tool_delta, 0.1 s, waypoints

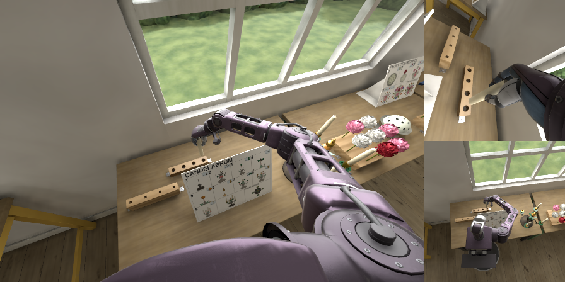R -58 595 399, 1 100 1, -98 1 18, 14, tips 14 26 105, 18 55 106, 3 50 105, -8 34 56, -18 33 50. Base. Camera 833, 0 82 57, 100 0 0

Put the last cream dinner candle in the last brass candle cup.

R478397423499501497487t500511497i501497499m500494498r500500500l500500500 B500500500
